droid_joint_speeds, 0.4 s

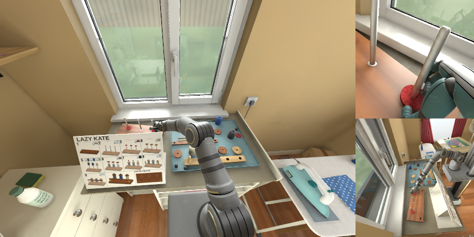R joints -11 59 18 76 -8 2 26, 614 297 31, 0 46 -89, 100 8 4, 28, tips 13 12 91, 13 67 92, 5 37 62. Torso joints 588. Base. Camera 22 154 716, 72 -5 -69, -6 -100 0

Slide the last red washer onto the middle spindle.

[0.10, -0.21, 0.05, 0.16, 0.01, 0.06, -0.01, 0.65, 0.000, 0.000, 0.000, 0.001, 0.001, -0.002, 0.000, 0.000, 0.000, 0.000, 0.000, 0.000, 0.000]
